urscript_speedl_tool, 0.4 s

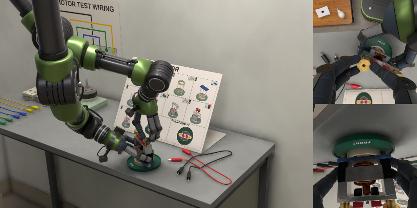R -78 809 1485, 73 59 34, -43 0 90, 83, tips 0 -51 145, 12 49 146, -12 50 146. L -57 738 1456, 1 100 -2, -71 2 71, 16, tips 0 17 145, 12 -16 147, -12 -16 146. Base. Camera 855, -1 39 92, 100 4 0

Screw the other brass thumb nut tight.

speedl(in_tool([0.000, 0.000, 0.000, 0.00, 0.00, 0.00]), a=5) # right
rq_move(116) # right
set_thumb([0.000, 0.000, 0.000]) # right
set_index([0.000, 0.000, 0.000]) # right
set_middle([0.000, 0.000, 0.000]) # right
speedl(in_tool([-0.006, -0.002, 0.001, 0.02, 0.00, 2.10]), a=5) # left
rq_move(253) # left
set_thumb([0.000, 0.000, 0.000]) # left
set_index([0.000, 0.000, 0.000]) # left
set_middle([0.000, 0.000, 0.000]) # left
set_base([0.000, 0.000, 0.000])
